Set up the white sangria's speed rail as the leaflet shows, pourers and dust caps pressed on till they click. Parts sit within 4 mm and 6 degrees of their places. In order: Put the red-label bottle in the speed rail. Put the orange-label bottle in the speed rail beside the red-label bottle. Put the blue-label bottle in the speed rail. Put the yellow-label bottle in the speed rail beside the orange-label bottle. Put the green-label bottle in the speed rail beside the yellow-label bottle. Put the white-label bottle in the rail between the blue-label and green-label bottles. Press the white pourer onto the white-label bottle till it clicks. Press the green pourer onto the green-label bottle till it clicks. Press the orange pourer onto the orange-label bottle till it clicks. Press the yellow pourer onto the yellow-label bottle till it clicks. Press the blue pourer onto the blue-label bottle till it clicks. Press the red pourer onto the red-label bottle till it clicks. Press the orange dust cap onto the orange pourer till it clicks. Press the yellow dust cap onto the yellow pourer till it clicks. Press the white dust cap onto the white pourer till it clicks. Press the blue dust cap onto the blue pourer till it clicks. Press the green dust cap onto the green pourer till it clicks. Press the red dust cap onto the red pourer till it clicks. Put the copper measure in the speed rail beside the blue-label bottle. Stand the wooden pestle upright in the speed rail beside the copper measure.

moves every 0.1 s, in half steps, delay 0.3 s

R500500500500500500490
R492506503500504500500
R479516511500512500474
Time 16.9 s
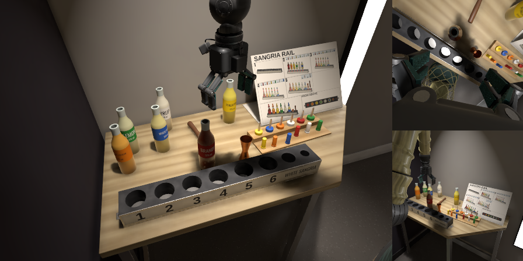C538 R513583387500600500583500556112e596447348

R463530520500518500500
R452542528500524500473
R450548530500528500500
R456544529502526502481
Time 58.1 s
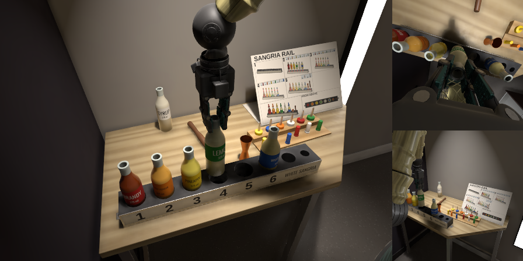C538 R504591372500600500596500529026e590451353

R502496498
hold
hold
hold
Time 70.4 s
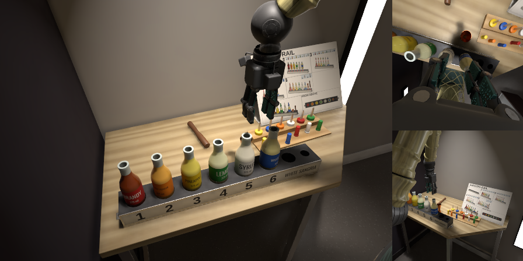C538 R536594387499600501596501529048e616449358

R559544570e530530540
R559546570500500498492
R559548568500498498500
R558550566
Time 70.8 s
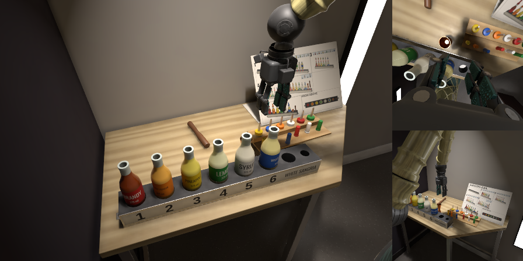C538 R550600403499600501595501531046e627455367

R557550566e526540541
R557550566e529544542
R557552568502498498500e526544541
R557552566
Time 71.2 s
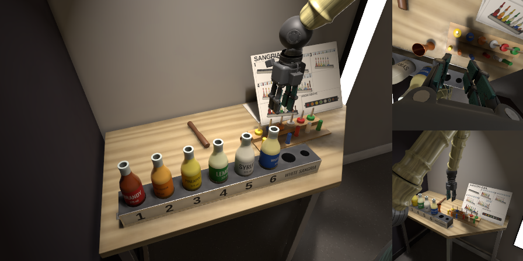C538 R563610418499600500595501532039e634464376

R552550561
R547546556500498500500
R537536543
R525526529
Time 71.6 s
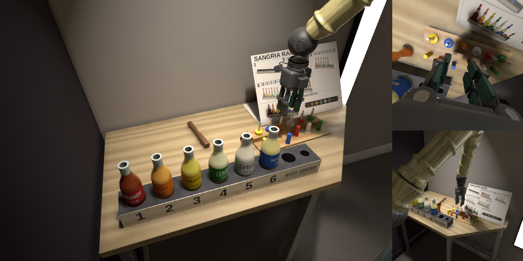C538 R576622433500600500595500533039e641474386

R512516512
R503506506
R500502502
hold
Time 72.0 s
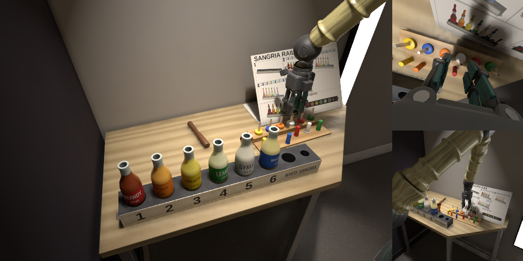C538 R584630443500600499594501533039e645482391

hold
hold
hold
hold
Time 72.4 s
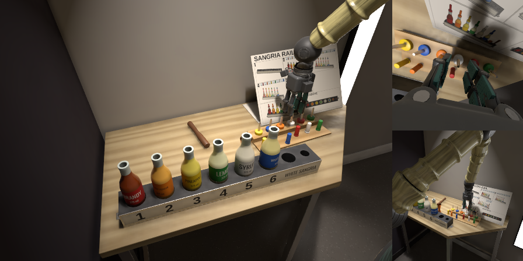C538 R585631444500600500594500533039e645482392

R502516500e501512508
R504534499e494520515
R502550500e483526523
R500554500e478528526
R500546498e481524521
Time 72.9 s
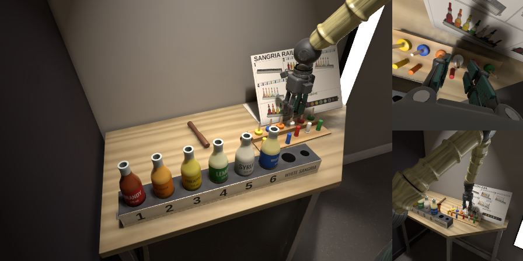C538 R585634444500600500594500533039e645483392

R500532498e486518514
R500516500e493510507
hold
hold
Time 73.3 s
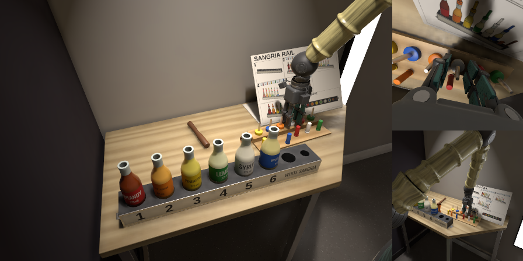C538 R585645444500600499594500533039e641489398

R498498498500500500462
hold
R500498500
hold
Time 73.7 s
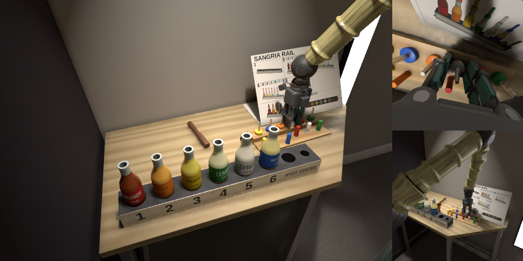C538 R585646444500600500594500533039e640490398

hold
hold
R498472498
R497442496
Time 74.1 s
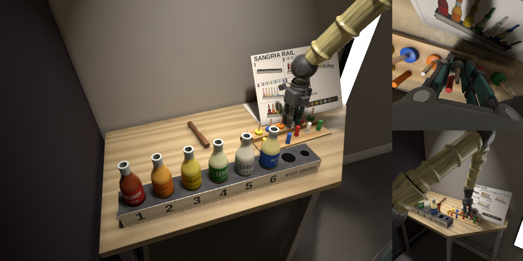C538 R585646444500600499594500533028e640490398

R492418489e527456464
R483406478e526448456
R471406466e511444452
R461412455500502498500e501444453
